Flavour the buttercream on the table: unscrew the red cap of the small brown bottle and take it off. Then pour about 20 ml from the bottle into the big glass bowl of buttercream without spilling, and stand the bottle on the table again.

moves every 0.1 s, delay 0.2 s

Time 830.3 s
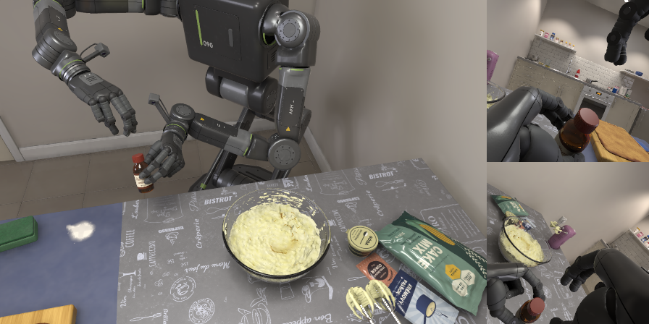C543 R432627410525591466578460451042t515518624i524575625m506575625r490540566l478539559e373589508 L441654401439530427440542568030t515478624i524434625m506432625r490457556l478459551e529676446

R503503501499501501500 Lt505466488i497517494m500518493
R506507501498502503500t500501500 Lt505465487i497518494m500518492
R510515500497503505500i500499500m500499500
R513522498496503506500t500503500i500497500m500497500 Lt504464487
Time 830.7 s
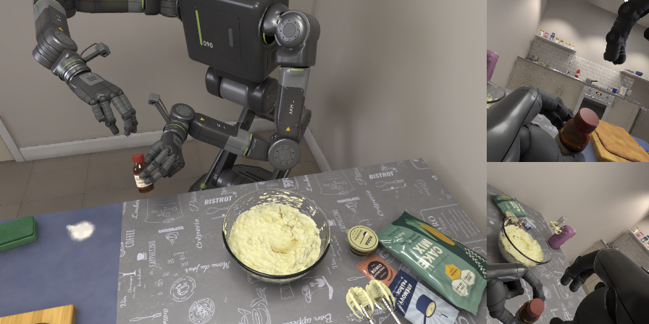C543 R433627410525591466578460451042t515518624i524575625m506575625r490540566l478539559e373589508 L441654401439530427440542568030t515478624i524434625m506432625r490457556l478459551e529676446

R514525497496503505500t500504500i500498500m500498500 Lt503464487
R512523496497502504500t501516497i499493499m500493498r500500498l501501499
R508519496498501503500t500503500i500498500m500498500r500500499l501500500
R505515495t501512497i500492498m500493498r500500498l500500499
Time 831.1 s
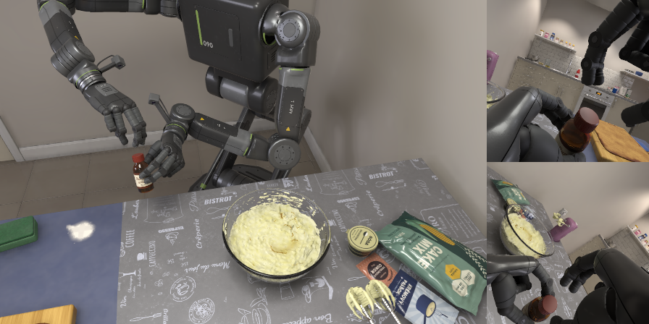C543 R437636409517590461578463450037t515521624i524573625m506573625r490540566l478539559e374587507 L441654401439530427440542568030t516478624i524434625m507432625r490457556l478459551e529676446

R502510496t499493501i501502500m500502501r500500501l500500501 L501498501
R501506498
Rt499491502i500504501
Rt500496501
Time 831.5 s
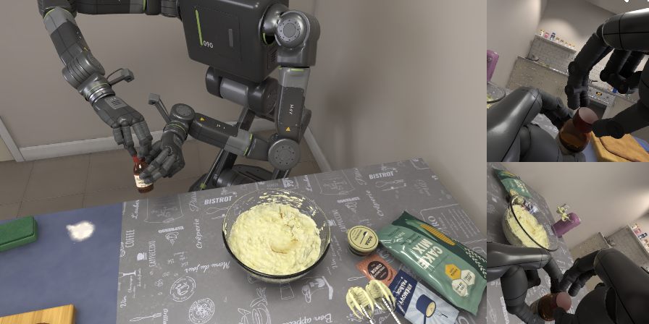C543 R439642407514590459579465450023t516530623i524567624m506567624r490540565l479539558e376588503 L441654401439530427440542568030t516478624i524434625m507432625r490457556l478459551e529676446

Rt500499500
Rt500507500i500496500m500495500
Rt500506500
Rt500505500i500496500m500495500
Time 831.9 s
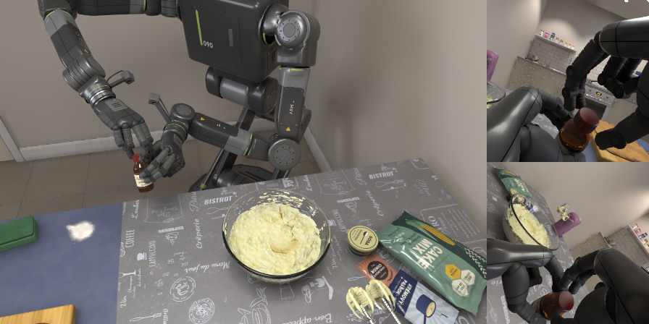C543 R439643407514590459579465450035t515522624i524571625m506571625r490540566l479539559e376589503 L441654401439530427440542568030t516478624i524434625m507432625r490457556l478459551e529676446

Rt500505500i500496500m500495500
Ri500496500m500495500
Rt500499500i500496500m500501500
Ri500495500m500501499
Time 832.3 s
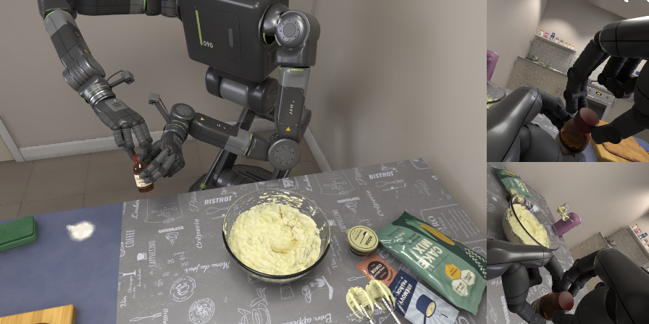C543 R439643407514590459579465450023t515528625i524566625m506566625r490540566l479539559e376589503 L441654401439530427440542568030t516478624i524434625m507432625r490457556l478459551e529676446

Rt501515496i499495499m500492497r500500499l500500499
Rt503529490i498490496m500486495r500500497l500500497
Rt503529490i498490496l501500497
R501499501499493504500t502526490i498489496m499486495r500500497
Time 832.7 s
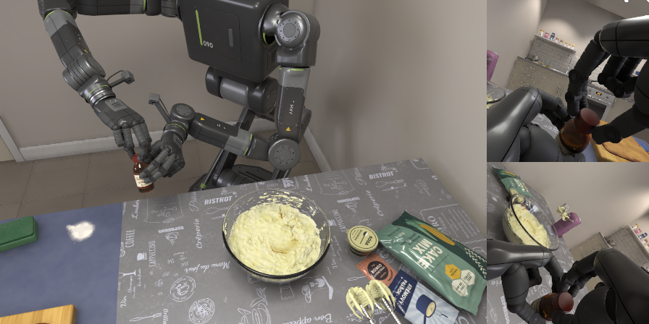C543 R439643407514590459579464450021t515528625i524563626m506565625r490540566l479539559e376589503 L441654401439530427440542568030t515478624i524434625m507432625r490457556l478459551e529676446

R501499501496479510500r500500497l501501498
R501499500494467515500m499486494l500500498
R501499500494462517500r500500497l500500498
R501499500494462517500t498526490i499487495r500500497l500500498
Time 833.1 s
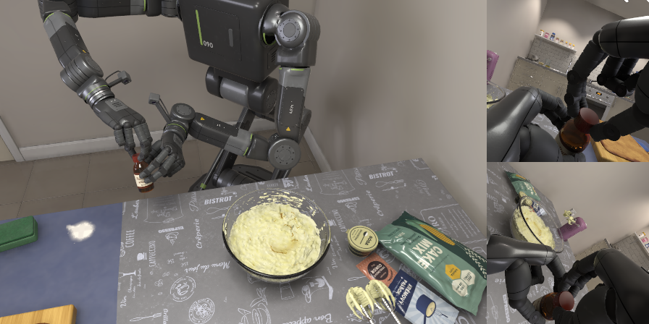C543 R439643407514590459586469460018t517531624i523563625m506564625r490540562l479540556e376593502 L441654401439530427440542568030t516478624i524434625m507433625r490457556l478459551e529676446

R501499501494462517500t495527489i499485494m500487494l500501498
R501499502494462517500t493530488i498482494m501487494r500501498l500501498
R501499502494462518500t491532485i497480493m501486493r500501498l500501498 Lt501463486i498515495m499515495
R500500501494463518500t489532485
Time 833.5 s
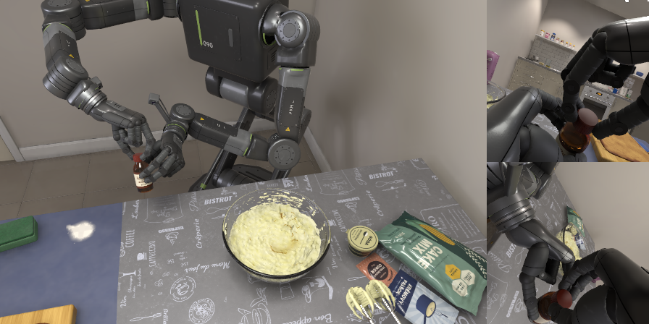C543 R439643407515590458599490512016t524533624i524565625m505561624r490540559l479540553e382598493 L441654401439530427440542568029t517479625i524435625m506434624r490457556l478459551e529676446

R500500501494462518500t486530486i498478492r499501499l500501499
R499500502496470515500t484529486 Lt498463486i498511496m500513496
R499499502498484509500
Ri497481493m499481491r500502499
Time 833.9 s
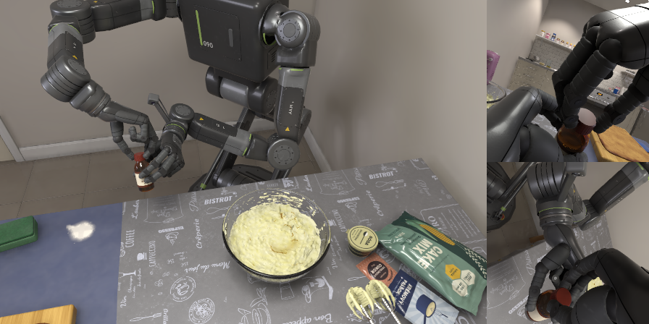C543 R439643407516589458579514560014t527534623i523567626m505561625r490541557l478541551e393595482 L441654401439530426439542567027t518479625i523438624m506435623r490457556l478459551e528676446

Rt503531487i497486495m499478490 Li498514495m499517493
Rt509530487m499476489
Lt500474491i499512496m500514495
Rt512531487i497489496 Lt500491498i500504499m500505499
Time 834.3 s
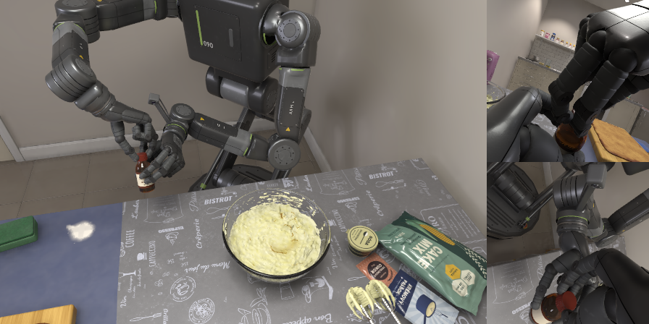C543 R439643407515590459568521570016t505533622i524560624m507567626r490543556l478542551e396594480 L441654401439530427440542568027t516476624i523435625m506432625r490457556l478459551e529676446

Rt514532487 Lt500501500i500499500m500499500
Lt500501500i500499500m500499500
Rt515532486 Lt500501500i500498500m500498500
Rt515530488i498492497m493478490 Lt500501500i500498500m500498500
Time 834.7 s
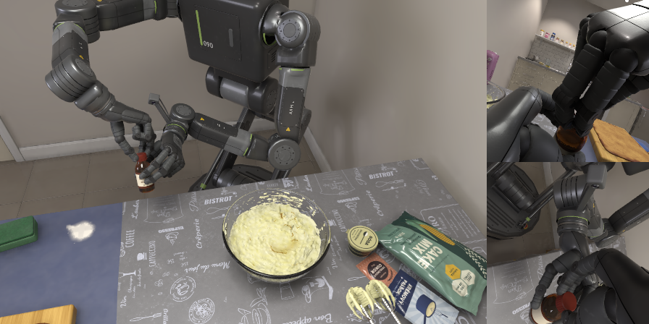C543 R439643407515590459568521570015t505533623i524559624m512566626r490543556l478542551e396594480 L441654401439530427440542568029t516477624i523435625m506432625r490457556l478459551e529676446

Rt515523492i498495498m493481491 Lt500504500i500494500m500495500r500501502l500501501
Rt514524492 Lt499509500i500488500m500491500r500503503l501503503
Rt507525491i498491497m500484493 Li500490500m500493500r500501505l501502505
R500499501t499525491i498488496m501489495 Lt499504500r500501504
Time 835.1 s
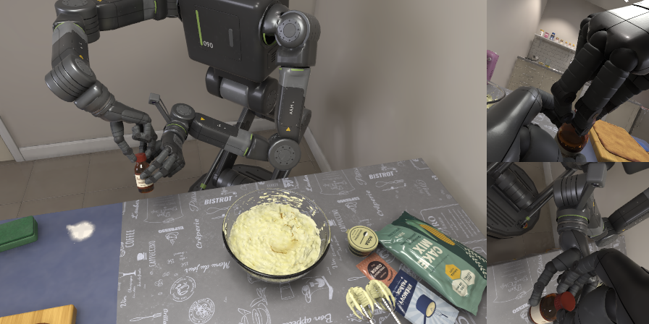C543 R439643407514590459568521570017t514531624i524562625m506565625r490543556l478542551e396594480 L441654401439530427440542568036t516481624i523430625m506428625r490458556l478459551e529676446

Rt495525491 Lt500499500i500499500
Lr500499504l500499503
Rt496526490i498487496m500487495 Lr500499504l500500504
Rm500486494 Ll500500503
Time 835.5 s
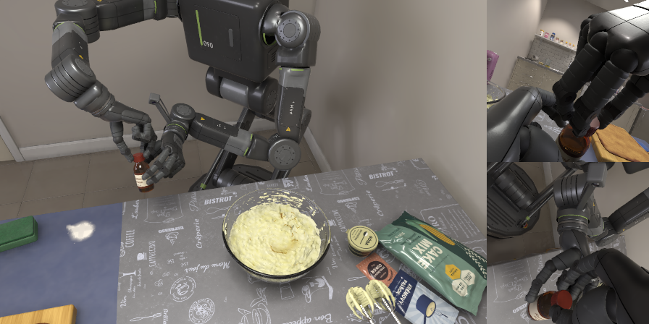C543 R439643407514590459568521570017t521531624i524564625m505562624r490543556l478542551e396594480 L441654401439530427440542568051t515487624i523421625m506421625r490460561l479461556e529676446

Rt499527489
Rt500528488i497487495m500484492 Lr500501501
hold
Rt500529488i497486495
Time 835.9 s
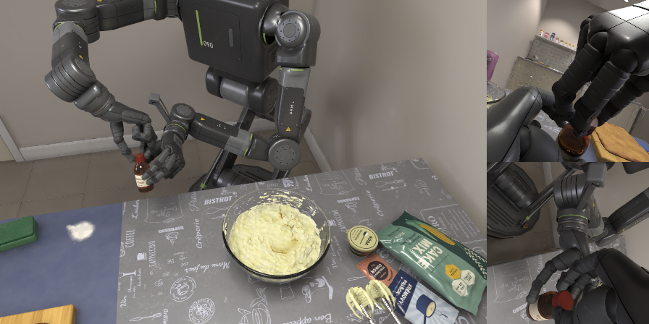C543 R439643407514590459568521570017t517531624i525563625m505563625r490543556l478542551e396594480 L441654401439530427440542568050t515486624i523421625m506421625r490459565l478461559e529676446

Rt500530487
Rm500483492
Rt500531487i498485495 L500499501
Rt500532486
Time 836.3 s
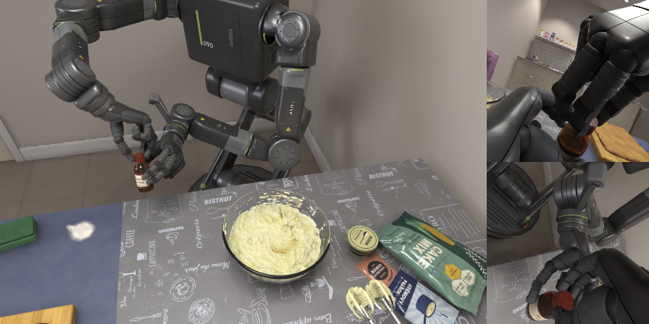C543 R439643407514590459568521570017t517531624i524563625m506563625r490543556l478542551e396594480 L441654401439530427440542568050t515486624i523421625m506421625r490460566l478461559e529676446

Ri497485495m499482491
Rt501533485 L500499501
Rt502534485m498481491
hold
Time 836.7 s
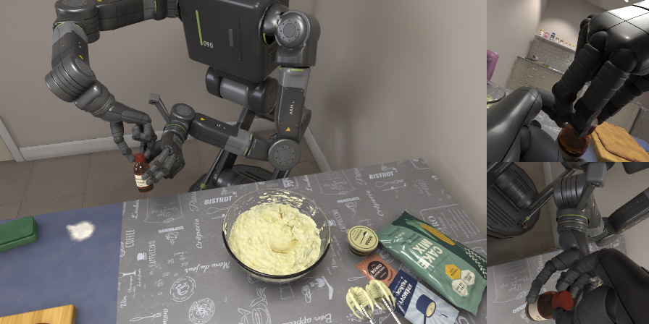C543 R439643407514590459568521570017t516531624i525562625m507564625r490543556l478542551e396594480 L441654401439530427440542568050t515486624i523421625m506421625r490460566l478461559e529676446

L500499502
L500499502499501501500
L501499503498502502500
L502500504498502504500
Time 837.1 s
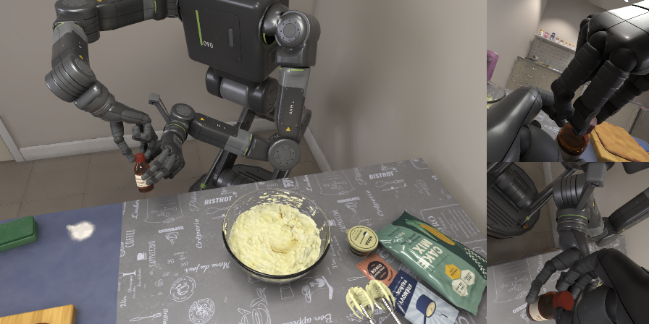C543 R439643407514590459568521570017t515531624i524563625m505564625r490543556l478542551e396594480 L441654401439530427440542568050t515486624i523421625m506421625r490460566l478461559e529676446

L502500505497502505500
L502499505496503505500
L502499504497503504500
L501499503498502503500
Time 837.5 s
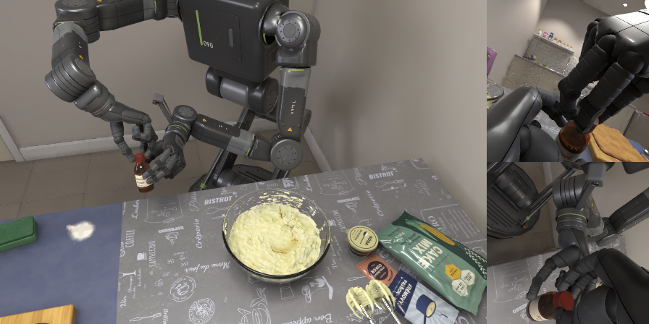C543 R439643407514590459568521570017t515531624i524563625m504564625r490543556l478542551e396594480 L441654402435525428440541568050t515486624i523421625m506421625r490460566l478461559e531676446

L501499502
hold
hold
Rt501533485i497484494m501481490 L500499501t500497500i500503500m500503500
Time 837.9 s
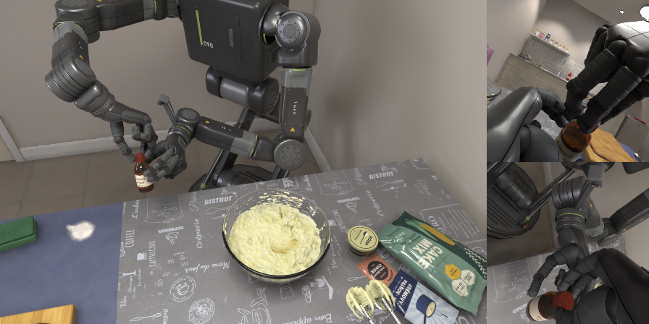C543 R439643407514590459568521570017t515531624i524563625m504564625r490543556l478542551e396594480 L442654403432520429440541569050t515486624i523421625m506421625r490460566l478461559e533677446

Lt500495500i500505500m500505500
Lt500495500i500505500m500505500
Lt500496500i500505500m500505500
Lt500496500i500505500m500505500
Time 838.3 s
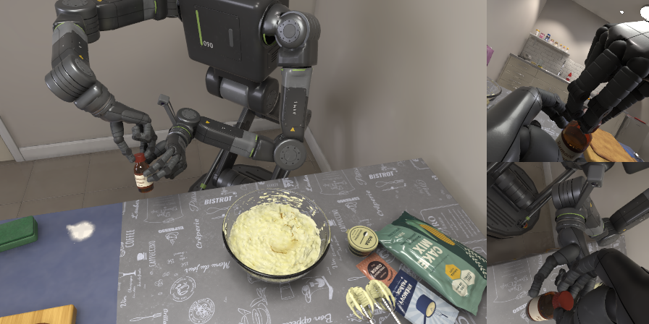C543 R439643407514590459568521570017t515531624i524563625m507564625r490543556l478542551e396594480 L442654403432520429440541569045t515483624i523423625m506424625r490460566l478461559e533677446

Li500505500m500505500
Lt499500500i500505500m500505500
Li500501500m500501500
Lt501489498i500505499m500504498r500500499l500500499
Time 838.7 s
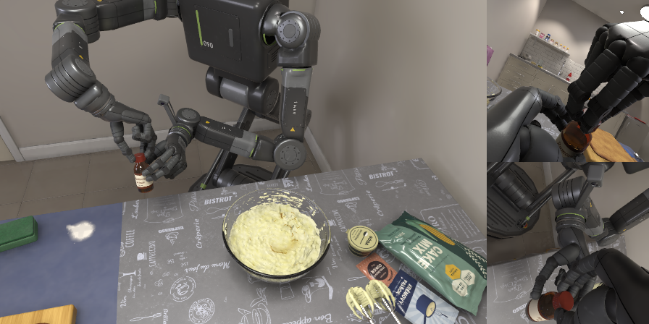C543 R439643407514590459568521570017t514531624i524562625m507564625r490543556l478542551e396594480 L442654403433520429440541569035t515480624i523429626m506430626r490460566l478461559e533677446

Lt502477494i499509497m500508496r500500497l501500497
Lt503470491i499514496m500513495
Rt504533485 Lt502472492r500500497l501499497
Li498515496m499513495r500500497
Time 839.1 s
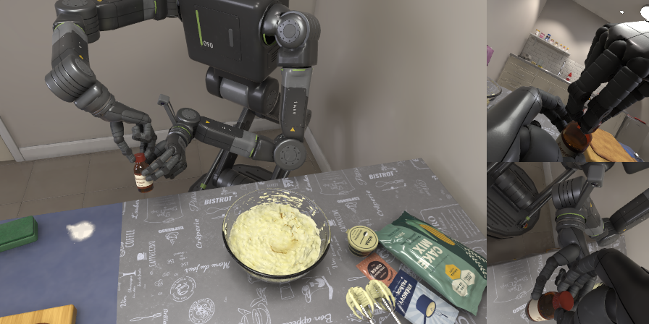C543 R439643407514590459568521570017t514531624i524562625m507564625r490543556l478542551e396594480 L442654403433520429440541569033t515478624i524430625m506431625r490460565l479461558e533677446

Lr500500497l500500498
Lr500500497l500500498
hold
R500499501498489504500t504529489i497488496m498482491 Lt502475493i499513497m500512496r500499497l500499498
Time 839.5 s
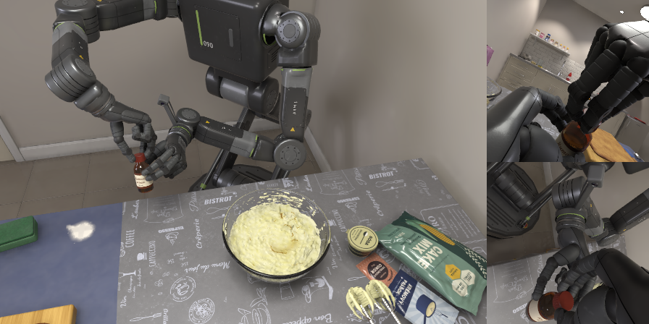C543 R439643407514590459568521570017t514531624i524562625m507564625r490543556l478542551e396594480 L442654403432520429440541569031t515478624i524431625m506432625r490460561l479460555e533677446

R500499501495471513500t504525491i498490497m498484492 Lt502478494i499512497m500510497l500499498
R501498501493458520500t503522492i498491497m499485493 Lt502479494i499511497
R502498501492453522500t501521493i498491497m500487494 Lt502480495i499510498m500509498r499499499l500499499
R501498501492451523500t499519493i498491497e521490490 Ll500499499
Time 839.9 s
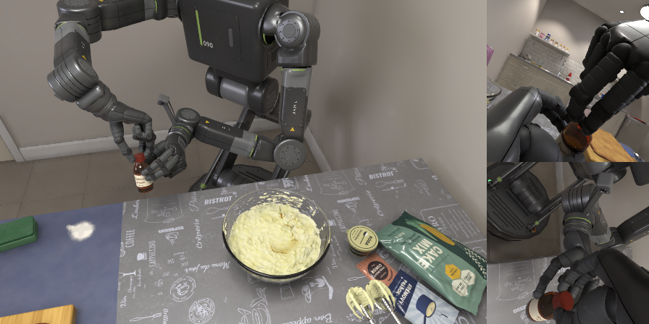C543 R438643407515590459553528580018t516531624i524563625m506564625r490543556l478542551e400592478 L441654403433520429440541569031t515478624i524431625m506432625r490459558l479459552e533677446

R500499501492451523500t498518494i498492497m500488495 Lt502481496i499509498r500499499
R500499501492452523500i499492498m500489495e506494499 Lt502482496m500508497r500499499
R499498501492452522500t498516495i499494498
R500499501492452522500e494497504 Lr500499499
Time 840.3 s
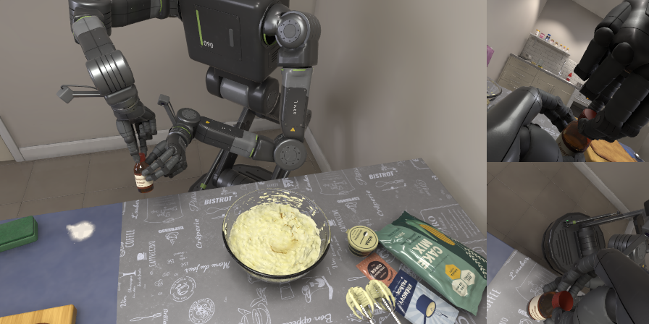C543 R439643407515590459482543588018t517530624i524563625m506563625r490543556l478542551e408587474 L442654403433520429440541569032t515478624i524431626m506432625r490458557l478458551e533676446

R500499501492452522500m500490496e489497507
R500499501492452522500
R500498501492452522500
R500498501491452522500
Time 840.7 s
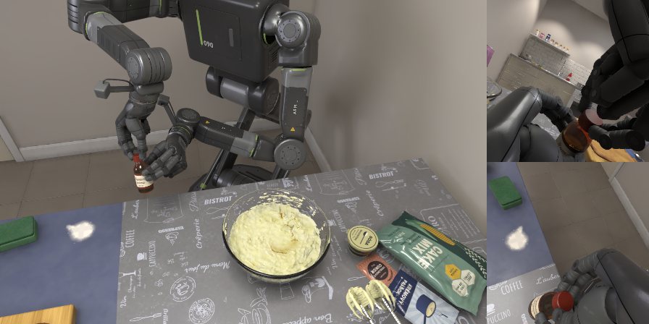C543 R439643407515590459420535548019t516529625i524563625m506563624r490543556l478542551e406586475 L442654403433520429440541569032t515478624i524431625m507432625r490457556l478458551e533676446

R500499501491452522500
R500499501492452522500
R500499501492452522500
R500499501492452522500
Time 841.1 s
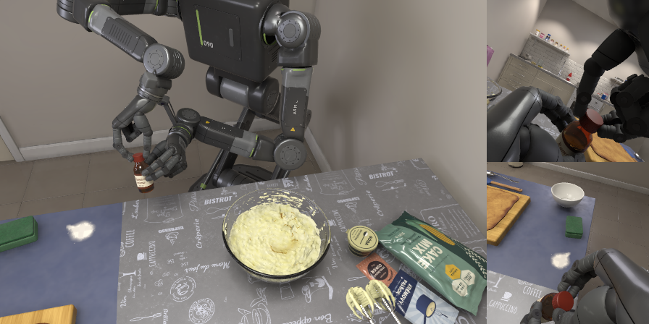C543 R439643407514590459402507482019t516529624i524563625m506563624r490543556l478542551e400580481 L442654403433520429440541569032t515478624i524431625m507432625r490457556l478458551e533676446

R500499501492452522500
R500499501491452522500
R500499501491452521500
R500500502492451521500e473510528
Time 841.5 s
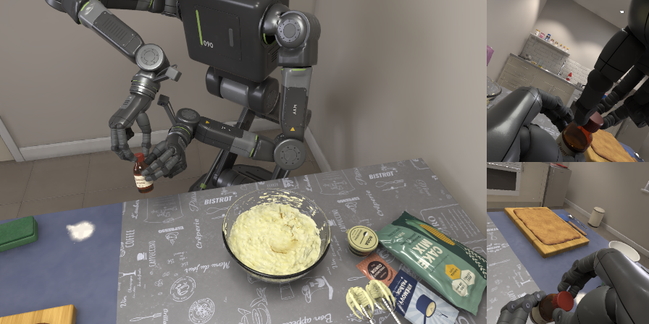C543 R439643407514590460431479431019t516529624i524563625m506563624r490543556l478542551e390576490 L442654403433520429440541569032t515478624i524431625m507432625r490457556l478458551e533676446

R500500501493452521500e474518525
R499500501492452522500e481516519 Lt503482496m499507498
R500499500491452521500
R500497500493461516500
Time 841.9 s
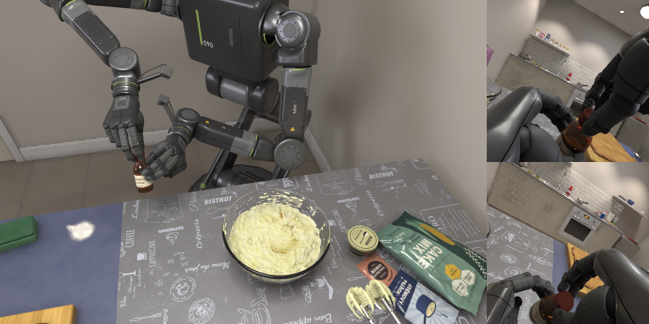C543 R439643407514591460509459409019t515529624i524563625m506563624r490543556l478542551e380579501 L441654403433520429440541569032t515478624i524431625m507432625r490457556l478458551e533676446

R500493500496480508500
R499489503
R497482507
R496477510
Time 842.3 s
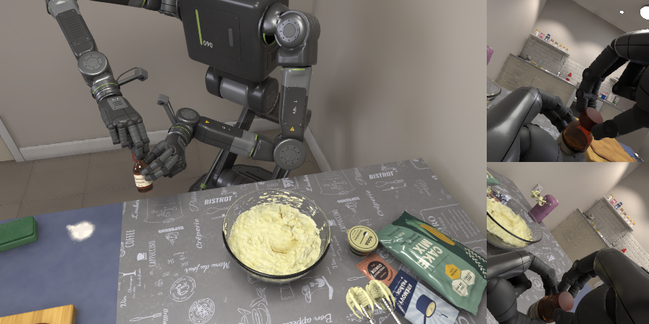C543 R439643408514590458560459432019t515530624i524563625m506564625r490543556l478542551e381574503 L441654403432520429440541569032t516478624i524431625m506432625r490457556l478458551e533676446

R497477510500500500500
R499483508
hold
R500498501
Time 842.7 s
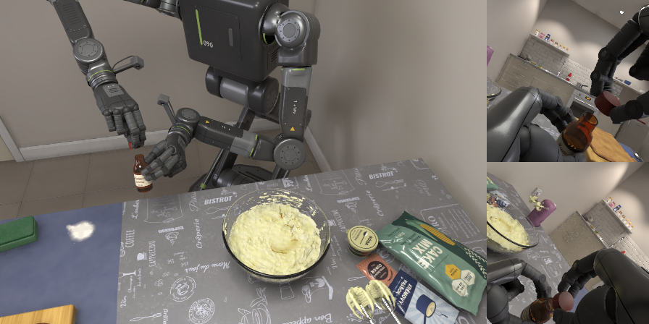C543 R437635411514590458560459432019t515530624i524563625m506564625r490543556l478542551e381568507 L441654404432520429440541569032t516478624i524431625m506432625r490457556l478458551e533676446

R500499500
hold
hold
hold
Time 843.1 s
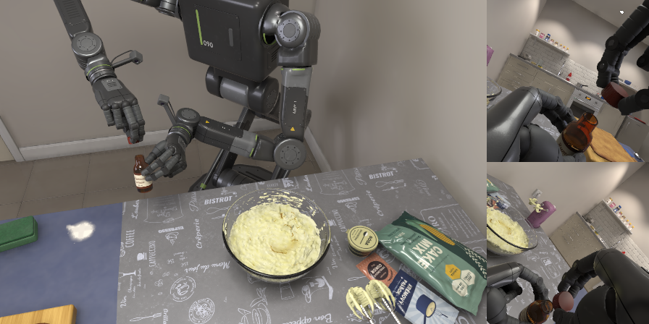C543 R437633412514590458560459432019t515530624i524563625m506564625r490543556l478542551e382566509 L441654403433520429440541569032t516478624i524431625m506432625r490457556l478458551e533676446

hold
L501498501
hold
hold
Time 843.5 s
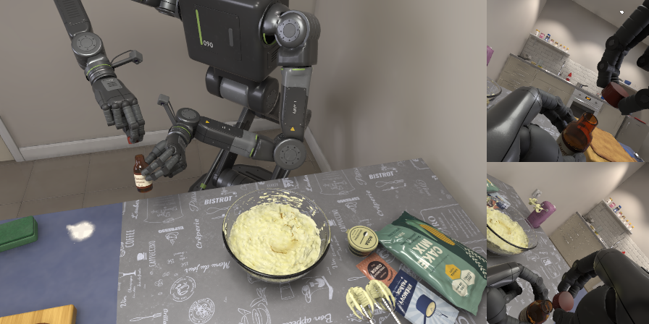C543 R437633412514590458560459432019t515530624i524563625m506564625r490543556l478542551e382565509 L441654403433520429440541569032t516478624i524431625m506432625r490457556l478458551e533676446

hold
R500501499501502500500 L508498498500499499500
R499505496503505500500 L516497495501498497500
R498511492505510500500 L527495490503497494500
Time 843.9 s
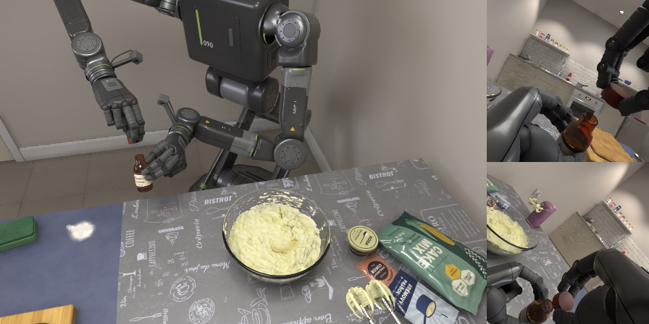C543 R437633412514590458560459432019t515530624i524563625m506564625r490543556l478542551e382565509 L442654404433520429440541569032t516478624i524431625m506432625r490457556l478458551e533676446

R497516489506513499500 L535494487504496492500e526495492
R495520487508516499500e508507483 L545493482505495490500e533491488
R494522485509518499500e508509481 L550492480506495488500e537489487
R494523484510519499500e512508478 L551491480506495488500e538487489
